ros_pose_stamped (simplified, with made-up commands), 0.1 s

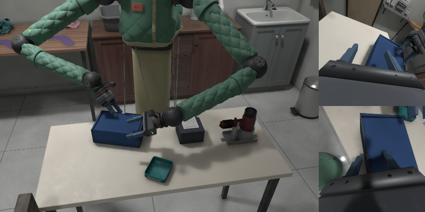R 578 -99 86, 32 62 -71, 93 -7 35, 63. L 740 -7 130, 8 -94 -33, -97 -15 17, 78. Base. Camera 1678 204 964, -80 -7 -60, -9 100 0
right_pose: {position: {x: 0.5782, y: -0.0992, z: 0.0858}, orientation: {x: -0.636, y: -0.673, z: -0.362, w: 0.108}}
right_gripper: {position: 0.0628}
left_pose: {position: {x: 0.7400, y: -0.0072, z: 0.1295}, orientation: {x: 0.651, y: -0.494, z: 0.388, w: 0.427}}
left_gripper: {position: 0.0780}
base: {forward: 0.0000, left: 0.0000, turn_left: 0.000}

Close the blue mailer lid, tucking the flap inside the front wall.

right_pose: {position: {x: 0.5799, y: -0.0992, z: 0.0983}, orientation: {x: -0.643, y: -0.672, z: -0.348, w: 0.119}}
right_gripper: {position: 0.0624}
left_pose: {position: {x: 0.7227, y: 0.0064, z: 0.1351}, orientation: {x: 0.667, y: -0.419, z: 0.420, w: 0.451}}
left_gripper: {position: 0.0730}
